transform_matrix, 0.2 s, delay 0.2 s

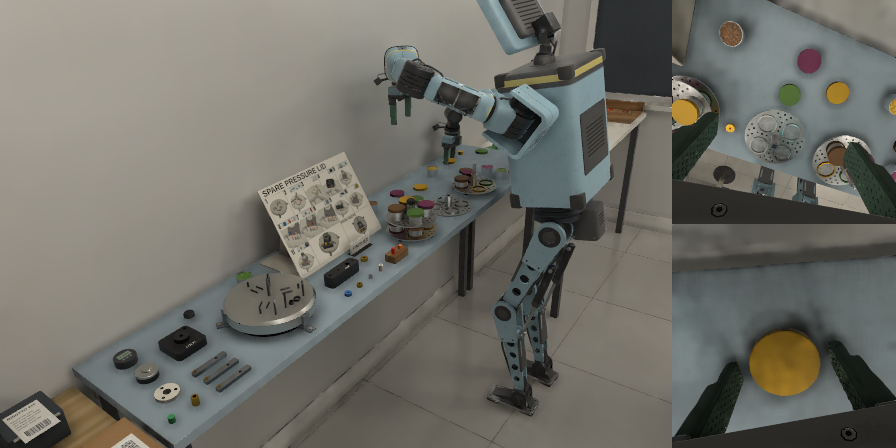R 535 -281 16, 8 0 -100, 16 -99 1, 76. L 471 200 337, 0 0 -100, 14 -99 0, 110. Base. Camera -675 1911 895, 60 -68 -43, -77 -63 -7
right matrix: 0.984 0.161 0.076 0.535 0.162 -0.987 0.003 -0.281 0.076 0.009 -0.997 0.016; gripper: 0.076
left matrix: 0.989 0.145 0.000 0.471 0.145 -0.989 0.004 0.200 0.000 -0.004 -1.000 0.337; gripper: 0.110
base: 0.000 0.000 0.000

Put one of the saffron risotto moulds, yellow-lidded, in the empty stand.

right matrix: 0.984 0.161 0.077 0.535 0.162 -0.987 0.003 -0.281 0.076 0.010 -0.997 0.015; gripper: 0.047
left matrix: 0.989 0.145 0.000 0.471 0.145 -0.989 0.003 0.200 0.000 -0.003 -1.000 0.337
